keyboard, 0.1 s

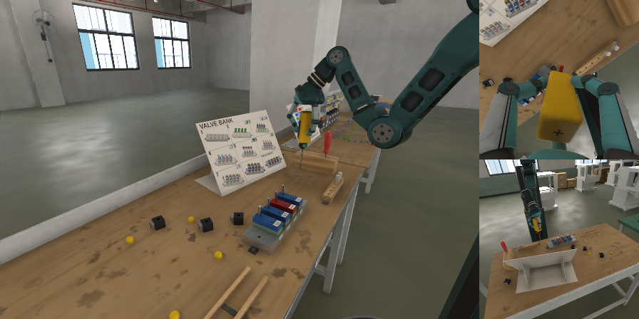R 233 225 832, -2 100 2, 96 2 -28, 42, tips 0 -28 151, 27 15 152, -25 14 152. Base. Camera 493, 0 38 93, 100 -1 0

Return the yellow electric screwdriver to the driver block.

> d9 r1 w23 e4 x15
